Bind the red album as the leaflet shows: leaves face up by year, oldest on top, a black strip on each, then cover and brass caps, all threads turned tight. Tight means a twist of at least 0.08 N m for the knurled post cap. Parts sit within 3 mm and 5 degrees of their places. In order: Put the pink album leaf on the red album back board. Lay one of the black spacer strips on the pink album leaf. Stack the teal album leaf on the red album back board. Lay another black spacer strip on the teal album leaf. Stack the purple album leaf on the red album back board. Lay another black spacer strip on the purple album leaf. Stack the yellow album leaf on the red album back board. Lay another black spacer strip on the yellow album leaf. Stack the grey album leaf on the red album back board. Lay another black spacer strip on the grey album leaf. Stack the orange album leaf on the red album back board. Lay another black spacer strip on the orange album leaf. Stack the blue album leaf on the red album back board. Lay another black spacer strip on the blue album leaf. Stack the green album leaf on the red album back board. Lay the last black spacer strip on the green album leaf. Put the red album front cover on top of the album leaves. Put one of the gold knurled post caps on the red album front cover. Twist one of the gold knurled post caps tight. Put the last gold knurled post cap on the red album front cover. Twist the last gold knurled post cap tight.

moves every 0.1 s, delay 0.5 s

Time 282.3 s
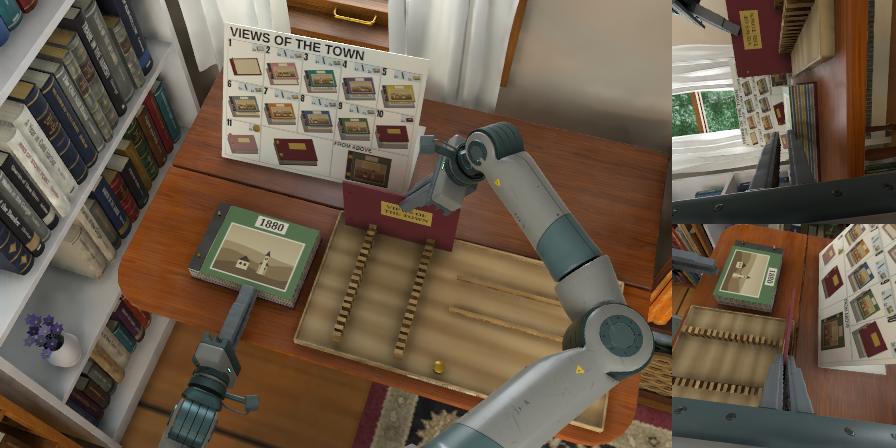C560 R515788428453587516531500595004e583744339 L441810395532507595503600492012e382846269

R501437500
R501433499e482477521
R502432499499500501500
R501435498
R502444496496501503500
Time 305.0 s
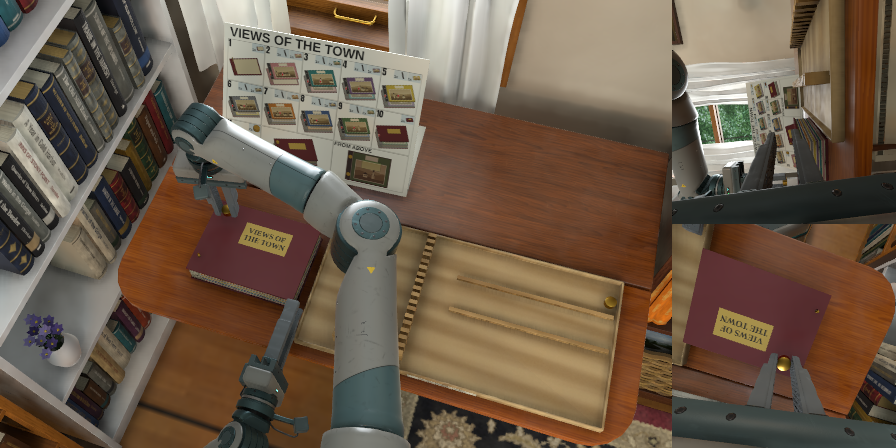C560 R427804436501600500400501509021e498747386 L462805383532499595507600499025e375842282

R498508501500494501500
R500508500
R500507500 L501500499
R501505500
R501505500
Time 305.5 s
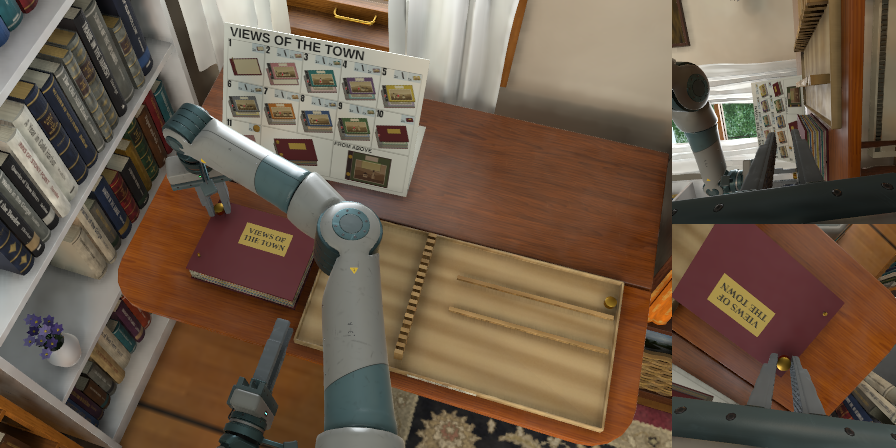C560 R422808439501600501402501480021e492748386 L459802373533499595507600499025e373843277

hold
hold
R501503500500522500500
R501503499500545500500
R501503499500563500500
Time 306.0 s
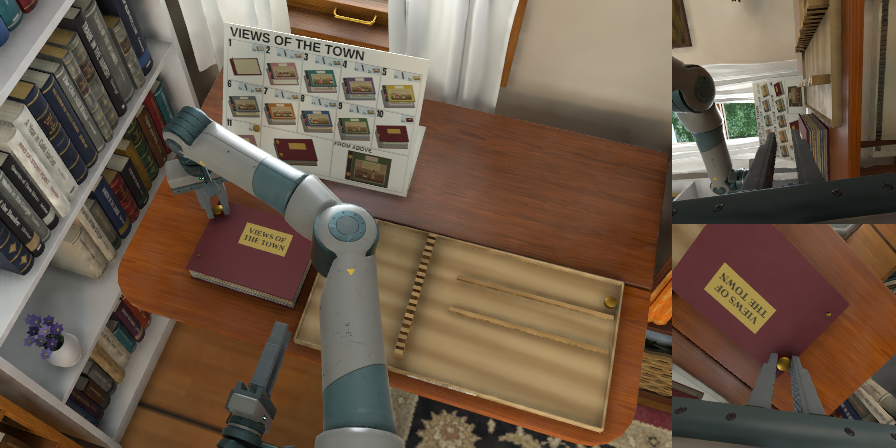C560 R421810440500600500403500475021e491750386 L458801372532499595506600499025e373844277

R501503500500568500500
R501503500500570500500
R501503500500571500500
R501503500501571500500
R501503500501571500500
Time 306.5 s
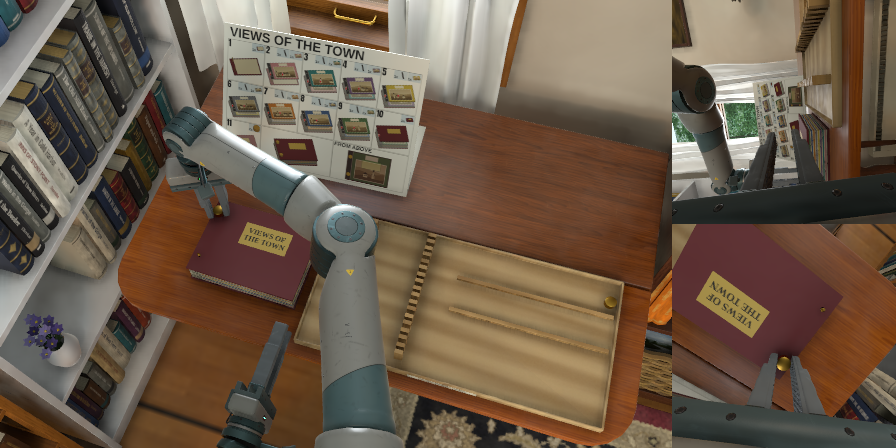C560 R421811440500600500400500495021e491750386 L458801372532499595507600499025e373844277

R501503499501571500500
R501503499500571501500
R501503499500570501500
R501503500500570501500
R501503500500571501500
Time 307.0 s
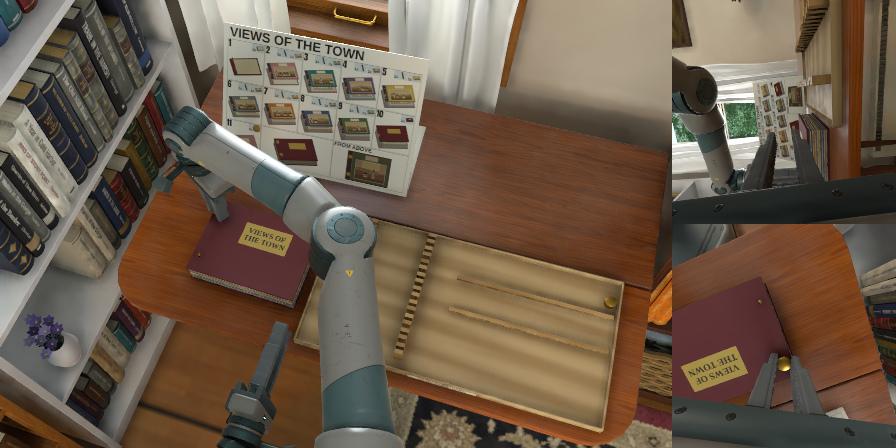C560 R421811440501600500443500582021e490751386 L458801372532499595507600499025e373844277

R501503500501571500500
R501503499501571500500e482506498
R501503499501571500500 Le487498501
R501503499500571501500
R501503499500571501500
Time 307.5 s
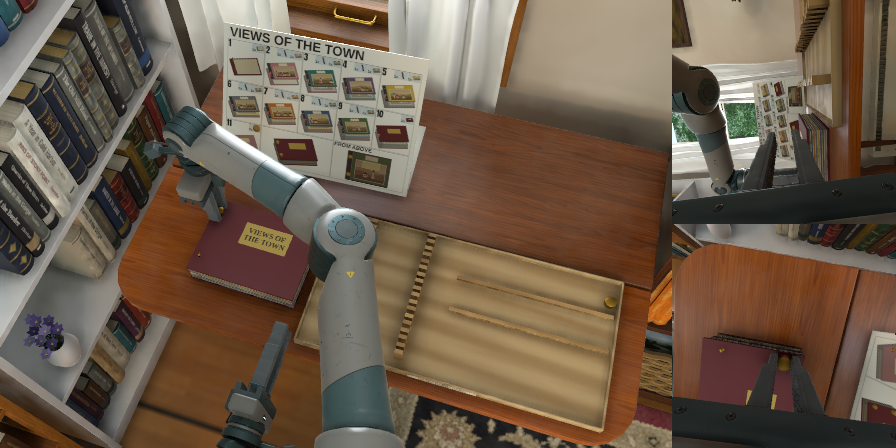C560 R421811440500600500540500592021e490752386 L458801372532499595507600499025e373844277

R501503499500570501500
R501502499500570500500
R501503499500570500500
R501503499500571500500
R501502499500571500500
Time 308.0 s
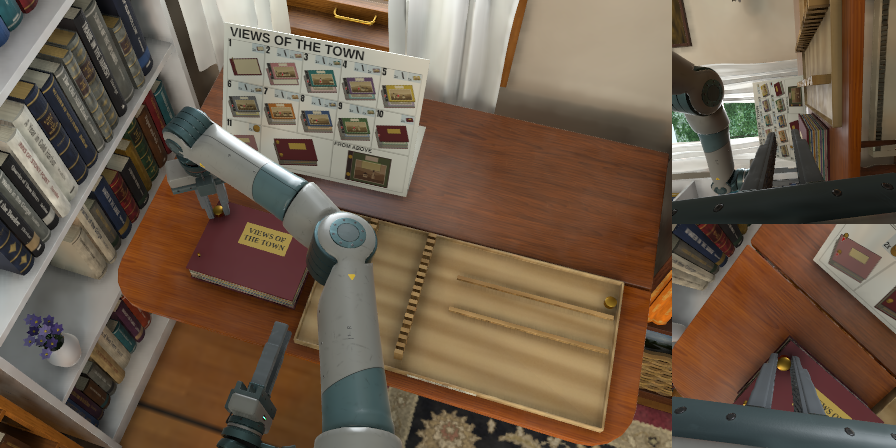C560 R421811440500600500599500513021e490755385 L458801372532499595507600499025e372843277

R501502499500571500500
R501502499500571500500
R501503499500567500500
R501502499500548501500
hold
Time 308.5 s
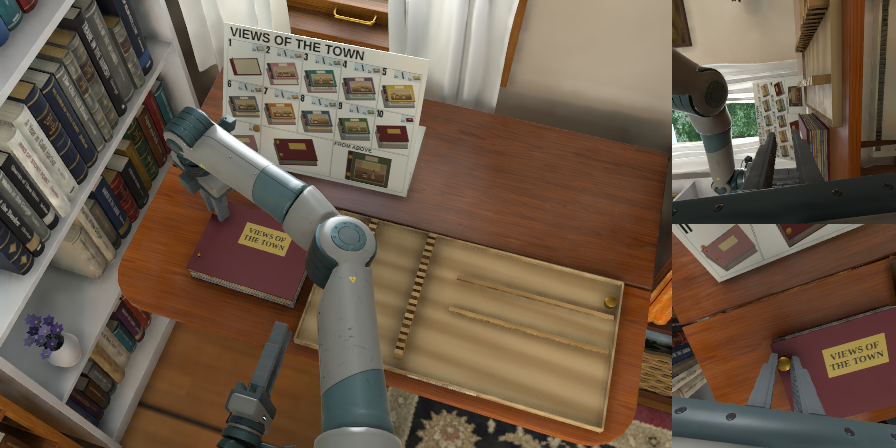C560 R421811440500600500563500422021e489757385 L458801372532499595507600499025e372843277

R501502499500510500500
hold
hold
hold
R501503499500500500510
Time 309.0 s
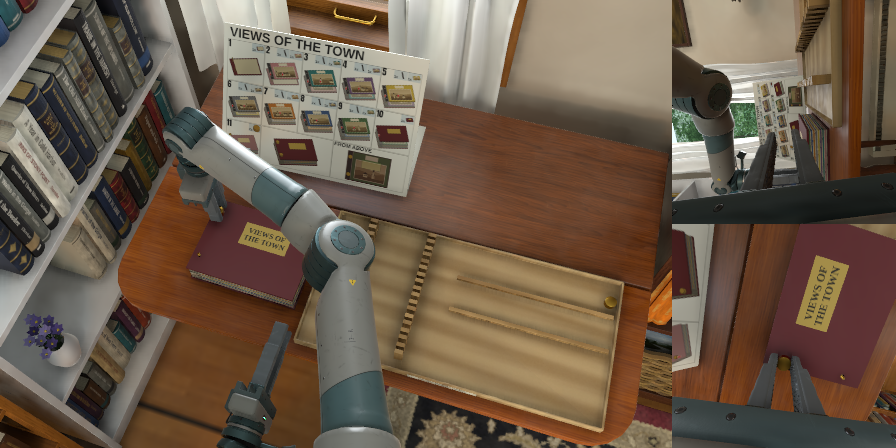C560 R421811440500600500473501404021e488760384 L458801372532499595507600499025e372843277

R501503499500500500507
hold
R502500499
R502499499500488501500
R502499499500466501500
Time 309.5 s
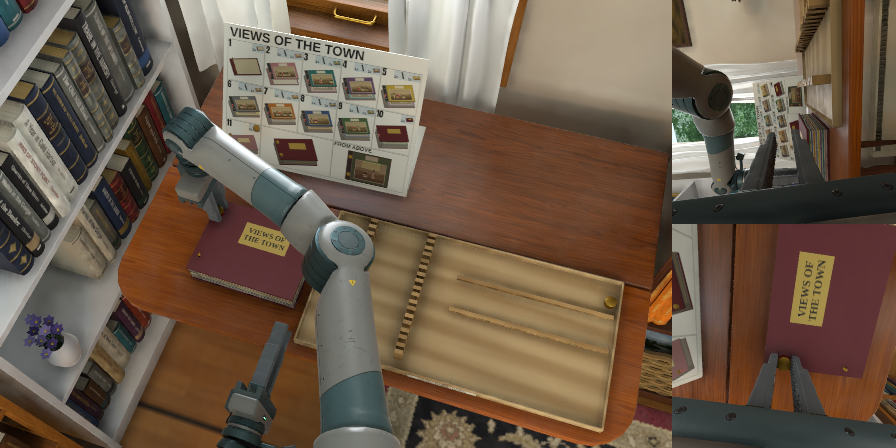C560 R421811440501600500465501406021e488760384 L458801372532499595507600499025e372843277

R501499500500446500500
R501499500500435500500
R501500499500431500500e484492500
R501500499500430500500
R501501498500429500500
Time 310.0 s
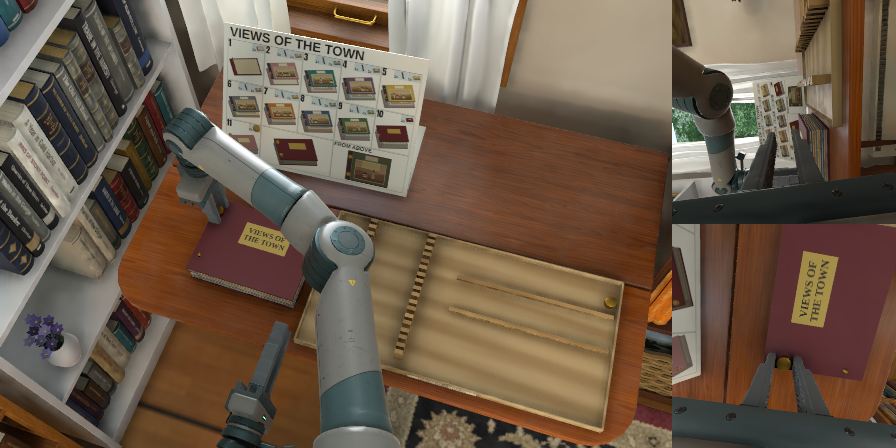C560 R421811440500600500472500404028e488760384 L458801372532499595507600499025e372843277

R501500499500429500500
R501500499500429500500
R501500499500430500500
R501501499500430501500
R502501499500430500500
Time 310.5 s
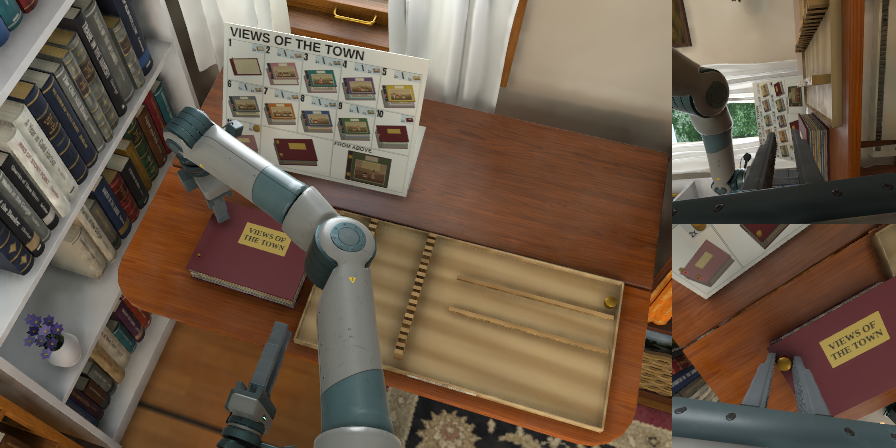C560 R421811440500600500561500421028e489758385 L458801372532499595507600499025e372843277

R502501499500429500500
R501500499500429500500
R501500499499429500500
R502501499499430500500
R502501499500430500500
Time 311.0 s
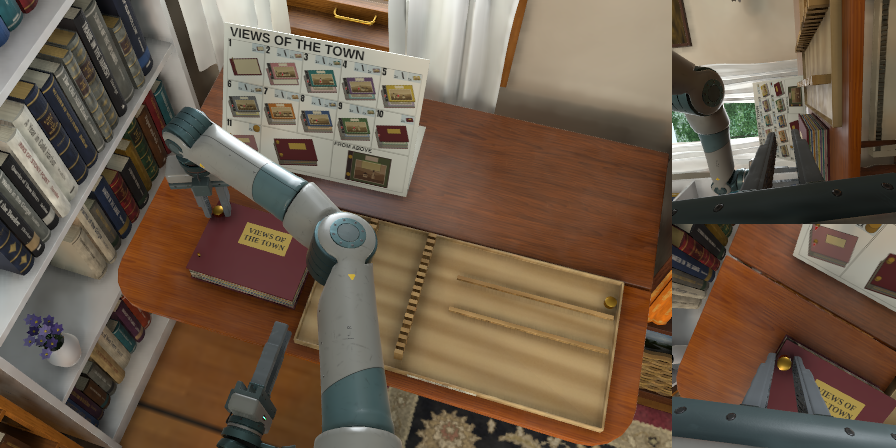C560 R421811440500600500599500513028e490755385 L458801372532499595507600499025e372843278

R502501499500430500500
R501500499500429500500
R501500500500429500500
R501501499499429500500
R502501499499430500500
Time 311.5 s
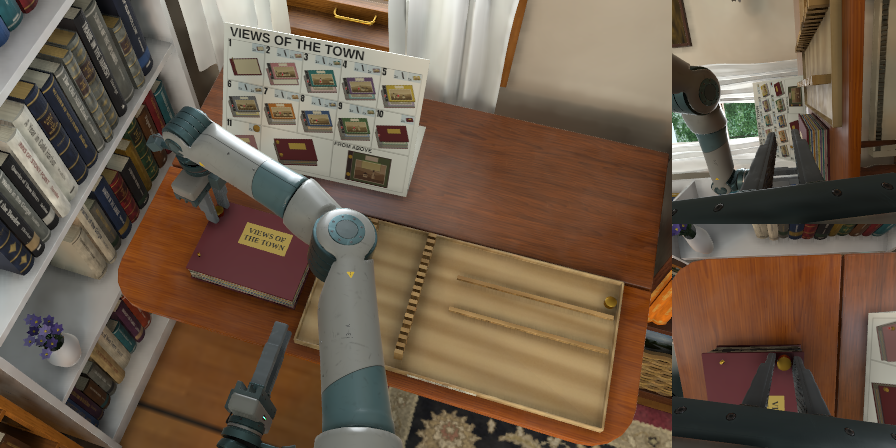C560 R421811440501600500540500592028e490752386 L458801372532499595507600499025e372843278

R501501499499430500500
R502501499500430500500
R501501499500430500500
R501500499500429500500
R501500499500429500500
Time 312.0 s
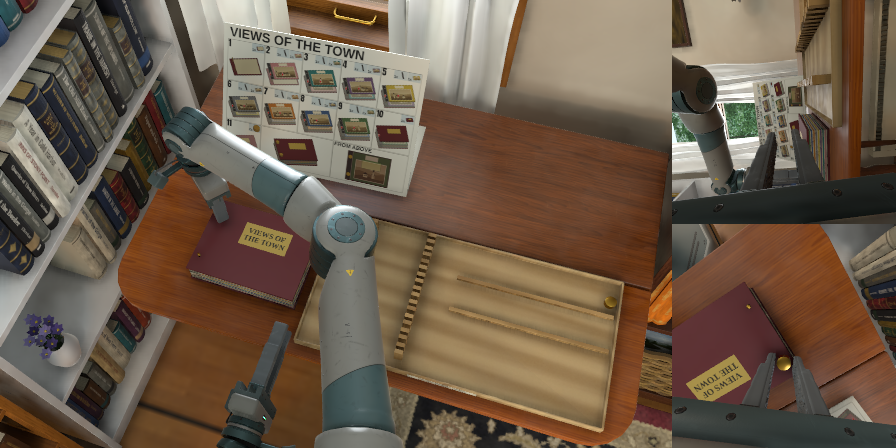C560 R421811440501600500433500574028e491750386 L458801372532499595507600499025e372843277

R502500499500429500500
R502501499500442500500
R501501499500464500500
R501501499
hold
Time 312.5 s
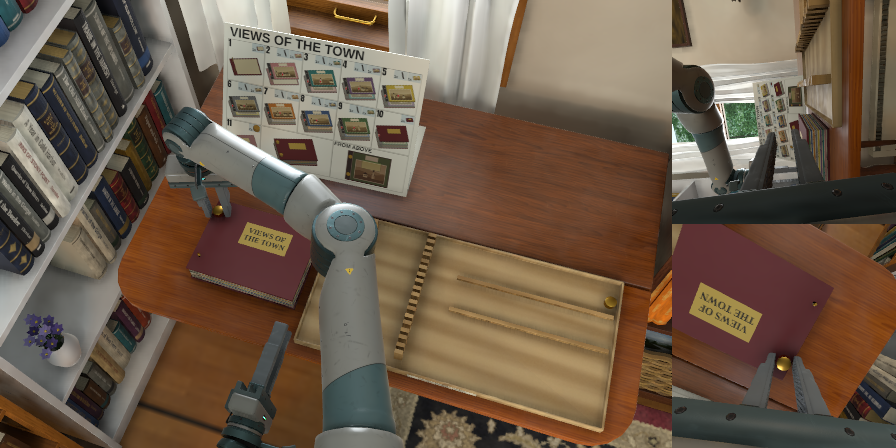C560 R421811440501600500402501481028e491749386 L458801372532499595507600499025e372843277

R501501499500499500472
hold
hold
hold
R501501499500512500500
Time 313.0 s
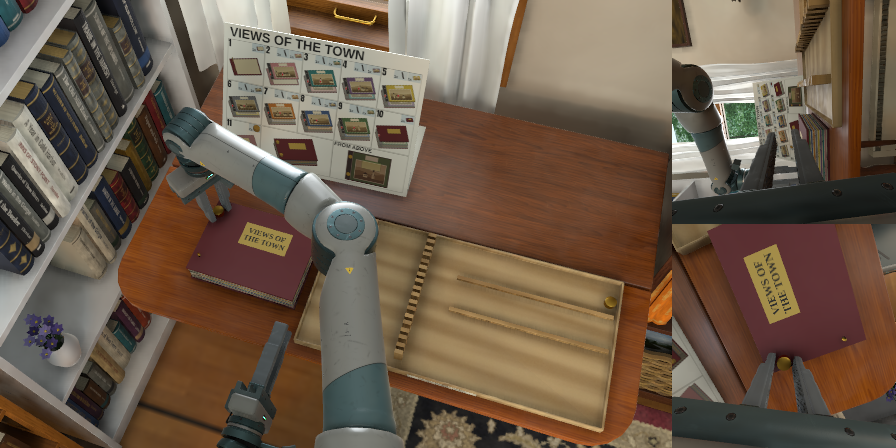C560 R421811440500600501425501434028e491748386 L458801372532499595507600499025e372843277

R502501499500534500500e482504498
R502502499500554501500
R502502499500566501500
R502503499500569500500
R501503499500570500500
R501503499500570500500
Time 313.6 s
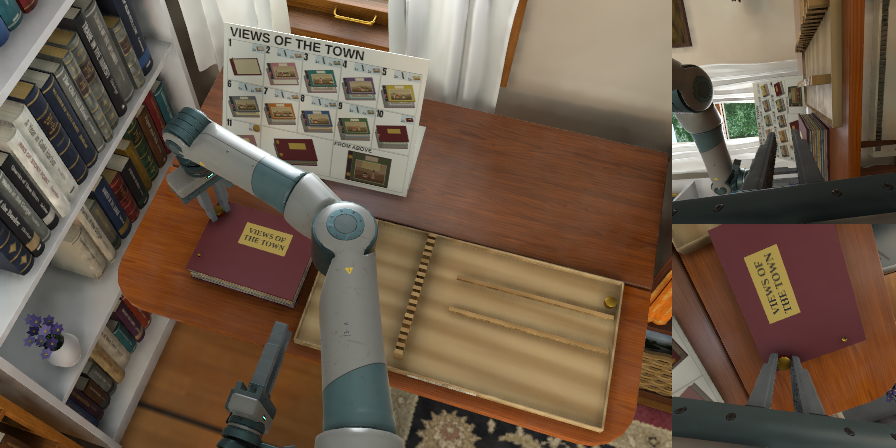C560 R421811440501600500420501440021e491748386 L458801372532499595507600499025e372843277

R501503499500571500500
R501503499500571500500
R502503499500571500500
R502503499500571501500
R502503499500570501500
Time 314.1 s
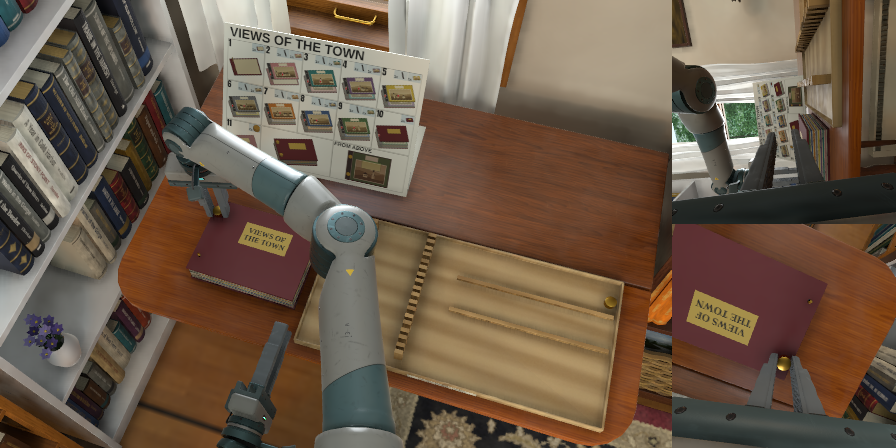C560 R421811440501600500402501520021e491750386 L458801372532499595507600499025e372843277

R501503499500570500500
R501503499500571500500
R501503499500571500500
R501503499500571501500
R501503499500570500500
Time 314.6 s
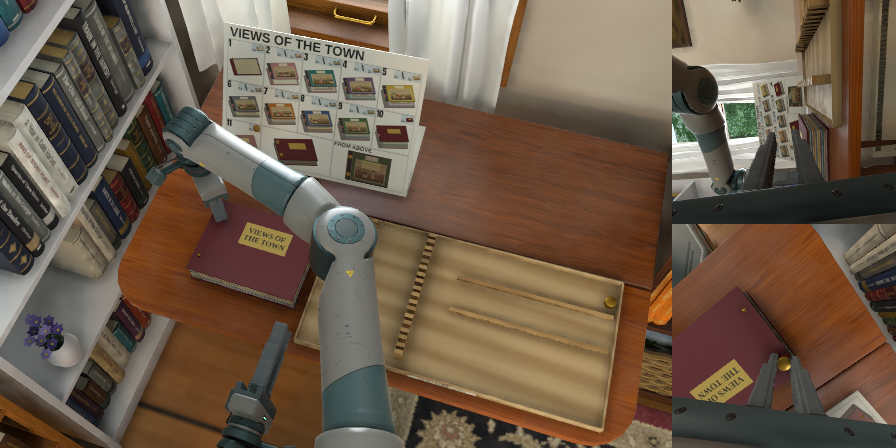C560 R421811440500600500467500595021e490751386 L458801372532499595507600499025e372843277

R501503499500570500500e481505498
R501503499500570500500
R501503499501571500500
R501503499500571500500
R501503499500571500500
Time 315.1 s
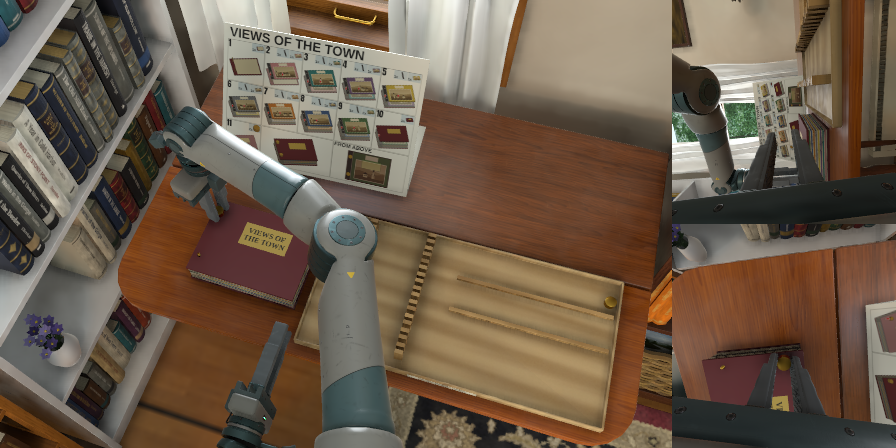C560 R421811440500600500572500569021e490753385 L458801372532499595507600499025e372843277

R501503499500571500500
R501503499500570500500
R501503499500570500500
R501502499500570500500e481507496
R501502499500571500500
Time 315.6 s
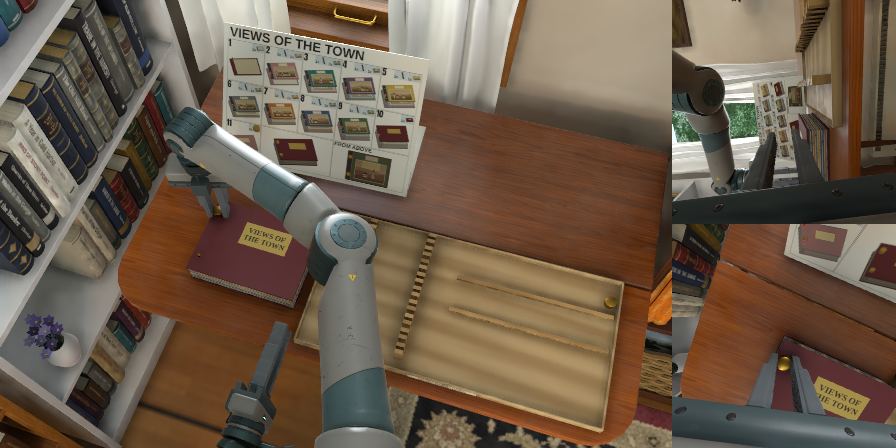C560 R421811440500600500599500483021e490755385 L458801372532499595507600499025e372843278

R501503499500571500500
R501503499500558500500
R501502499500536500500
hold
hold
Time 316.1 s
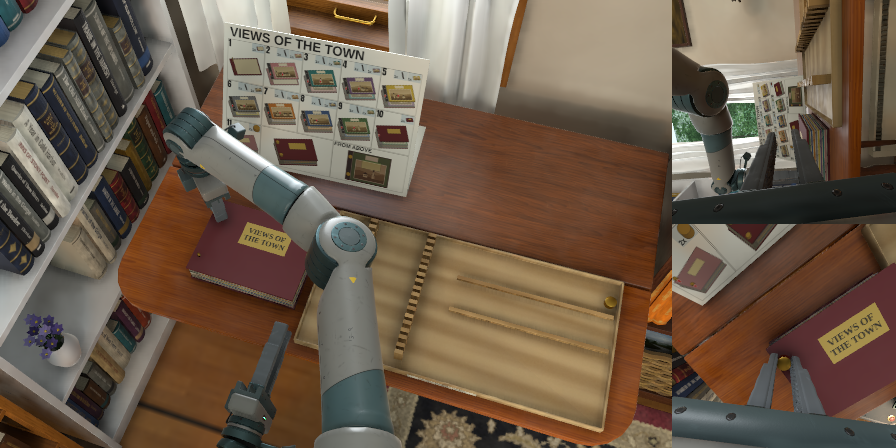C560 R421811440500600501527501404021e489759385 L458801372532499595507600499025e372843278

hold
hold
R502502499500500501510
R502502499500500501507
hold
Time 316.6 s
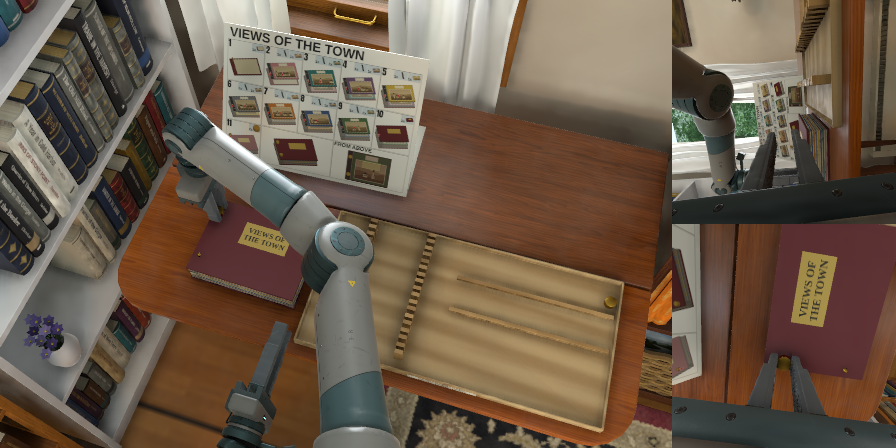C560 R421811440501600501465501406021e488761384 L458801372532499595507600499025e372843278

R501501499
R501501499500496500500
R501501499500477500500
R501500499500455500500
R502499499500439500500
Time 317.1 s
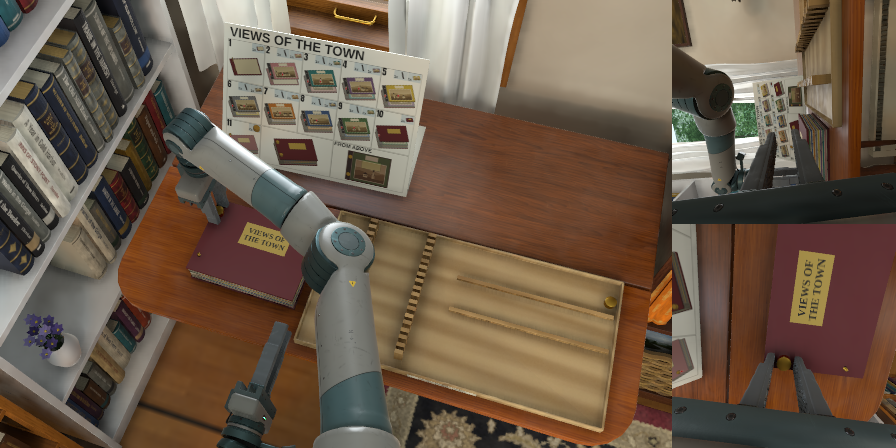C560 R421811440500600501464501407028e488761384 L458801372532499595507600499025e372843278

R502499500500432500500
R501499500500430500500
R501500499500429500500
R501500499500429500500
R501500499500429500500
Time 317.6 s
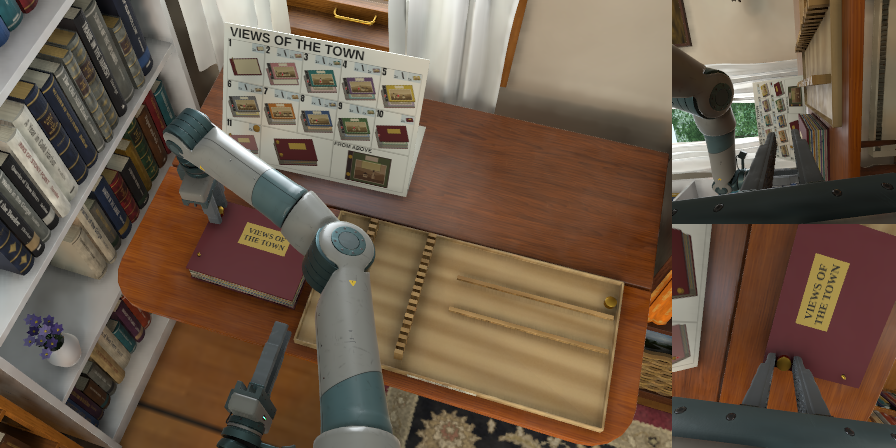C560 R421811440500600500495500400028e489759385 L458801372532499595507600499025e372843277

R501500499500430500500
R501501499500430500500
R502501499500430500500
R501501499500429501500
R501500499500429501500
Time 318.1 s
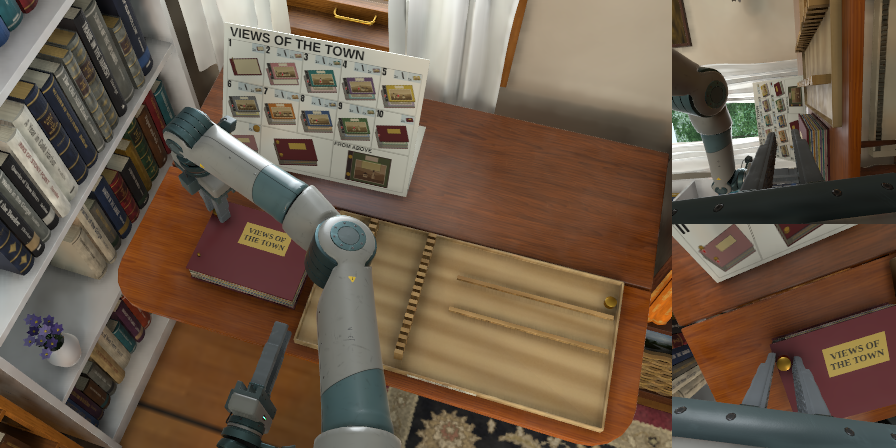C560 R421811440500600500577500436028e489757385 L458801372532499595507600499025e372843277

R501500499500429500500
R502501499500430500500
R502501499500430500500
R502501499499430500500
R501500499500429500500
